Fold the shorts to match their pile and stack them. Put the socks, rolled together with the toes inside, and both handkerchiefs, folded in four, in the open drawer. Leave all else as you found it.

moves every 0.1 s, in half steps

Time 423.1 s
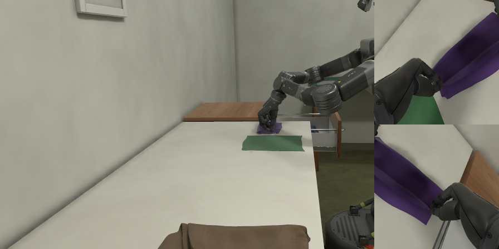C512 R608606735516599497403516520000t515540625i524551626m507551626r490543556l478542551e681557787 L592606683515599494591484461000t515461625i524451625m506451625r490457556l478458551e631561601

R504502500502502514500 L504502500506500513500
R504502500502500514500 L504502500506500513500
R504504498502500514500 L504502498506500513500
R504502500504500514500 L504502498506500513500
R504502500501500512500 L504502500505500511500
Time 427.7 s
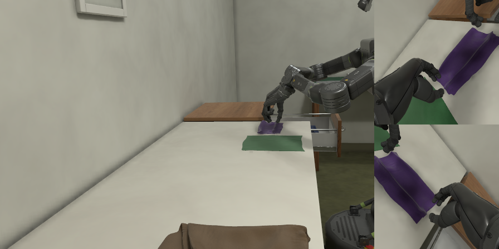C512 R610595735500600501400500495026t515526624i524567626m506567625r490541566l479540559e688553794 L597595681499600500579500438026t515474624i524432626m507433625r490460566l479461560e635557590

R480474519498466500500 L509474489502536500500
R480478517500470502500e501476510 L511480491500532500500
R480486517500474502500 L509486491500528500500
R485490512500482500500 L507490493500520500500
R493494507 L503494496
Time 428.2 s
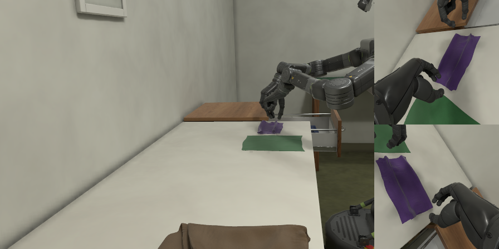C512 R605590739500600500404500471026t515526624i524567626m506567625r490541566l479540559e688548796 L599591679499600501560501420026t515474624i524432626m507433625r490460566l479461560e636553584

R500496500500498500500
hold
hold
hold
R511504495500508500500 L502504502500492500500
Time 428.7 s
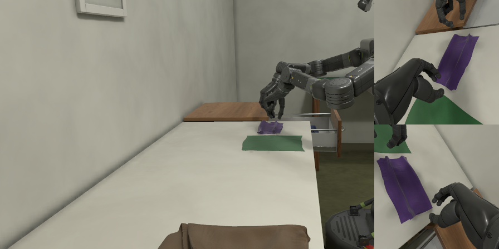C512 R604590739500600500405500470026t515526624i524567626m506567625r490541566l479540559e688548796 L599590679499600500559501419026t515474624i524432626m507433625r490460566l479461560e636553584

R519510488500516500500 L501510506500482500500e497502508
R524516483500520500500 L501516508500476500500
R524520483500524500500 L499518508500472500500
R522526483500528500500 L499524508500468498500
R516528486500530500500 L495526509500466500500
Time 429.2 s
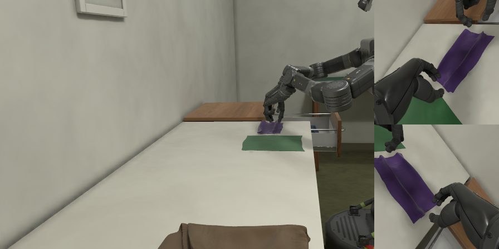C512 R610596735500600500400500491026t515526624i524567626m506567625r490541566l479540559e689552795 L598596681500600501577500437026t515474624i524432626m507433625r490460566l479461560e635556588

R512532486500530500500 L495530511500466500500
R509532489500528500500 L493532511498468500500
R501532494500522500500 L493532509498476500500
R498532496500514500500 L493532509500484500500
R494530499502510500500 L495530507500490500500
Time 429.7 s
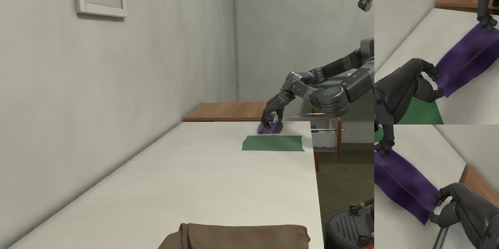C512 R610605733500600500401500511026t515526624i524567626m506567625r490541566l479540559e687558791 L596605683501600500589499455026t515474624i524432626m507433625r490460566l479461560e635563594

R494526499502506500500 L495526505500492500500
R496514500500504500500 L496514502
hold
hold
hold
R502500500
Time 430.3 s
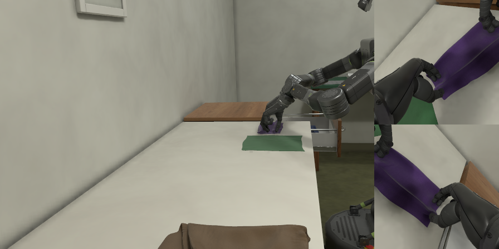C512 R609608733500600500401500514026t515526624i524567626m506567625r490541566l479540559e687560790 L595608684501600500591499458026t515474624i524432626m507433625r490460566l479461560e635565596

R500502500 L502500500
R500502500 L502502500
R502502500 L502504500
R502502500
R502504500 L502502500
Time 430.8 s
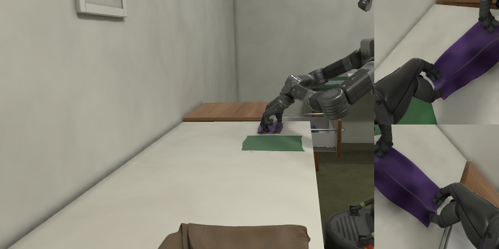C512 R609608733500600500401500514026t515526624i524567626m506567625r490541566l479540559e687561789 L595608684501600500591500458026t515474624i524433626m506433625r490460566l479461560e636565596

L502504500
hold
R502504500m500500501
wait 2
R504504500t500494501i501507500m500508501 Lt500506500i500494500m500493501
R506504499t500486500i500515499m500515500 L504504498t501513500i500487500m499486501
R508504499t501484500i500518499m500518500 L506502497t501515499i500485499m499484500
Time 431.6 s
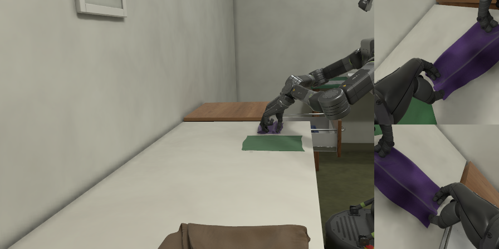C512 R609608733500600500401500514039t515521624i524576625m506574625r490541566l479540559e687561789 L596608684500600500591500458038t515479624i523426625m506426625r490460566l479461560e636565596

R508504499t501484499i500515499m500516500 L506502497t501514499i501487499m499486500
R508504499t501488499i500503500m500512500 L506504497i501492499m500490500
R508502499i500497501 L506502497t500499501i500500501
R508502499t500499500i500499501 L508502497t499496501i500504501m501497501
R508504499t500510501i500498501m500497501r500500499 L506502497i500505501m501499502
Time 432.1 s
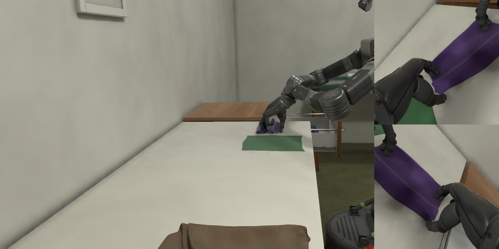C512 R611609733499600500401499514063t516507624i524584625m506587624r490541566l479540559e688561790 L597609683500600500591500458055t515487624i524418625m506416625r490460566l479461560e636565595

R508504499t500516500i500496500m500492500r500500497l500500498 L508504497t500497500i500505500m501501502
R508504499t499505501m500495501r500499500l500499501 L508504497i499504500m500502501
R508504499m500495501r500500501 L508504497t500499500m500503501
R508504499t500501500m500499501l500500501 L508504497m500505501
R508504499t500507499i500496500m500497500r500501498l500501498 L508504497i500499500m500505501
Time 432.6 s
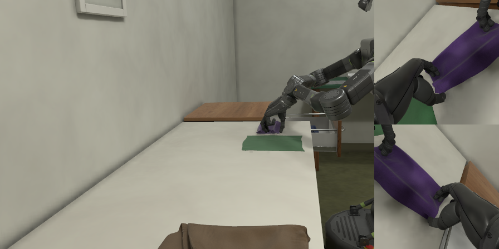C512 R612608732499600500401499514048t515517624i524580625m506581625r490540566l478539559e688562790 L598608683500600501591501458050t515485624i523423625m506418626r490460566l479461560e636565595

Rt500507499i500497500r500500497l501500497 Lm500505500
Rt500504500l501500497 Lm500504500
R504504501i500498500m500498500r500500497l501500498
Rt500499500l500501498 Lm500503500
Rl500501499
Rr499500500l500500501
Rt500499500r500500501
R504500500r500500502 L504498498m500500501
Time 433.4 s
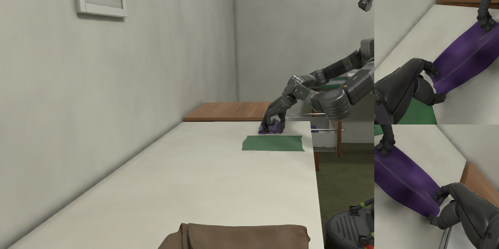C512 R612609733499600500401499514041t515522624i524578625m506578625r490540562l479540556e688562790 L598608683500600500591500458047t515485624i523422625m506423625r490460566l479461560e637565594

R504486500l500500501 L504486498
R504472500500496498500r500500502l500500501 L502472500498504500500m500499501
R502460500500492500500t500495501m500499501r500499503l500499502 L500462500500508500500m500499500
R500460500500488500500t500492501i500503500m500502501r500500502l500500502 L502460500500512500500
R498464500500478500500r500500502 L504464500500522500500m500499499
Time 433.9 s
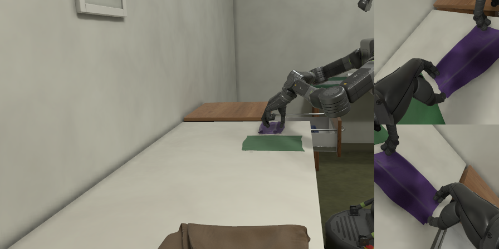C512 R612601733500600500400500507047t515516625i524578625m506579626r490540566l478539559e688558792 L598601683500600500587500451048t515485624i523422625m506422626r490460566l479461560e635563594

R494468503500468500500t500496500m500502500l500500501 L504466500500532500500
R489472505500464498500 L506470499500536500500
R483472506500462498500 L508472497500538500500
R479474509500462500500 L510476497500538500500
R475478509500464502500 L510478497500536500500
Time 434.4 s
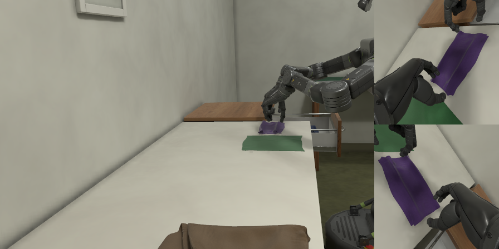C512 R608594734501600500404501473051t515514625i524579625m506580625r490540566l478539559e688552795 L600594682500600499567499425048t515485624i523422625m506422625r490460566l479461560e635557589

R475484509500468502500 L510482499500532500500
R475486509500470500500 L510488497500530500500
R475492509500472500500 L510494497500528500500
R479494509500478502500e490488497 L508496497500522500500
R491498505 L506496499
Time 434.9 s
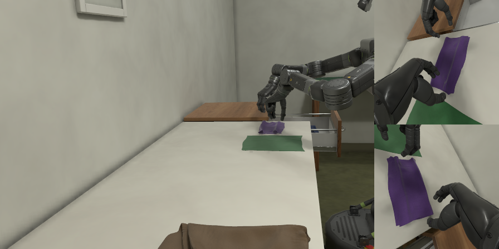C512 R601592737500600501413501451051t515514625i524579625m506580625r490540566l478539559e686549794 L601592682500600499547499412048t515485624i523422625m506422625r490460566l479461560e635554586

R498498502500496500500
hold
hold
R495498491500494500500t500505500i500496500m500496500 L509500507500508500500t500496500i500504500m500504500
R486498484500486500500t500506500i500491500m500490500 L514500514500518500500t500495500i500505500m500505500
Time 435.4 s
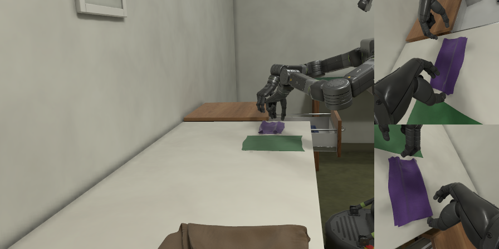C512 R600592735501600501415501448047t515515625i524578625m506578625r490540566l478539559e685549793 L603592683500600499543499410045t515483625i523423625m506423625r490460566l479461560e635554587

R481498480498480500500i500495500m500495500 L519500520500524500500t500495500
R479500478498476502500t500505500i500495500m500495500 L519498522502526500500t500495500i500505500m500505500e490494515
R479500474500474502500t500505500i500496500m500497500 L521500526502528498500t500496500i500505500m500505500
R480500470500472500500m500496500 L520502528500530500500t500499500i500501500m500501500
R482502468500470500500i500499500m500498500 L520504530500534500500t500495499i500502499m500502499l500500499
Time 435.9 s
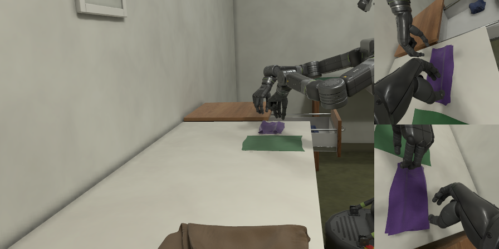C512 R594593729500600500429500430032t515523625i524569625m506570626r490540566l478539559e678549787 L607593689500600499519499402033t515478625i523429625m506429625r490460566l479461560e633554591

R482504468500470500500t500507499i500497500m500496499r500500498l501500499 L518504528500534500500t500498500i500501500m500501500l500501500
R484504466500470502500t500501500i499500500m500499500r499500500l501500500 L516504530502534500500t500497499i500502500m500502500l500500499
R487506463498470500500i499500500m500501500 L514506533502534500500t500494499i500503500m500503500r500500498l500500498
R491510459498470498500t500498500i500501500m500502500r500500501 L513512537500532502500t500501500i501500500m500500501r500500501l500499500
R492516455498472496500m500501500 L511516539501530506500m500499500r500500501l500500501
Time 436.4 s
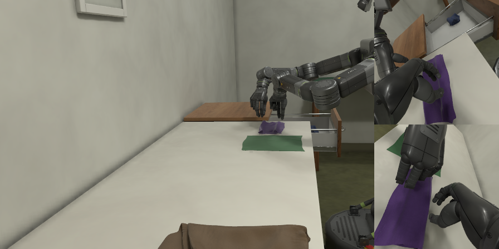C512 R590595719501600499451500413030t515525624i523569625m506570625r490540566l479539559e670551777 L610596698499600500488500401027t515473624i524432625m506431625r490460565l478461558e630556600

R494524454498472496500 L509522537501528506500i500499500
R495528460497474494500 L508528531501526506500
R497530474497480494500 L507530521503522506500
R500528486498486496500 L505530511502516504500
R501528496500492500500 L502528504500508502500
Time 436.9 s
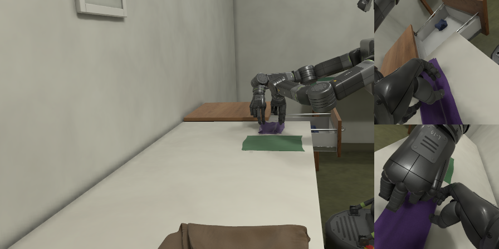C512 R589603711506600497468499405030t515524624i524569625m506569625r490540566l479539559e663554764 L611604704495600502469500405030t515476624i524431625m506430625r490460566l478461560e629560608

R502526500 L502526502
R502516502 L502516500
hold
L502498500
hold
R502498500
R502500500 L502500500
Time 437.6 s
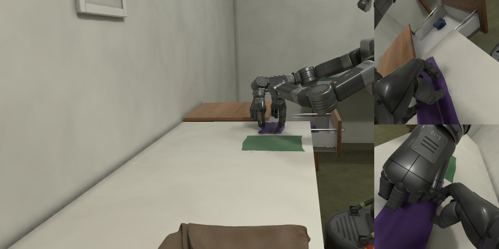C512 R589607712505600498468500405030t515524624i524569625m506569625r490540566l479539559e663555763 L611607704495600502469500405030t515476624i524431625m506430625r490460566l478461560e630562609

R502502500 L502502502
R502504500 L502504500
R502504500 L502504500
R502504500 L502504500
R502504500 L502502502
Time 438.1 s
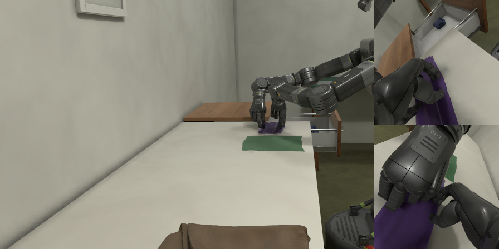C512 R589608711505600498468500405030t515524624i524569625m506569625r490540566l479539559e664556763 L611608704495600502469500405030t515476624i524431625m506430625r490460566l478461560e630562609

R502504500 L502502502
R502504502 L502504500
L502506500
R502504502 Lt500499500
hold
Li500499500
Lt500494499i500501500m500502500r500500499l501500499
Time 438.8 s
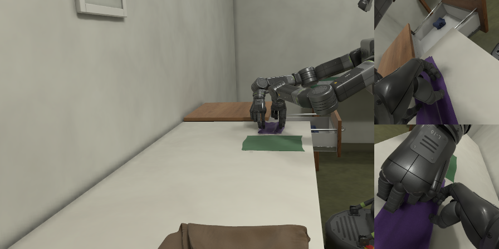C512 R589608711505600498468500405029t515524624i524569625m506569625r490540566l479539559e663556762 L611608704495600502469500405030t515476624i523432625m506430625r490460566l478461560e630562609

Lt501490498i500503500m500504499r500500497l501500497
Rt499502500i500497500m500498501 Lt501489498i500504500m500504499
Rt500504500i500495500m500496500 Lt501492499i500504500m500504499r500500497
Ri500495500m500496500 Lt500495499i500504499m500503499r500500497l501500497
Rt500504500i500495500m500495500 Lt500496499m500503499r500500497
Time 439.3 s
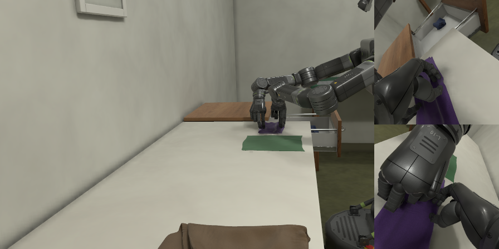C512 R589608711505600498468500405023t515527624i524565625m506566625r490540566l479539559e663556762 L612609705495600502469501405014t516465622i523436624m506436624r490460563l479461556e630563609

Rt500504500i500495500 Li500503500m500503500r500500497
Rt500504500i500495500m500496500 Lt500497500r500500497l500500498
Rt500504500i500494500m500496500 Lm500502500l500500498
Rt500505500i500494500m500496500 Lt500497500i500502500m500502500r500499497l500499498
Ri500494500m500496500 L500506496i500503500m500503500
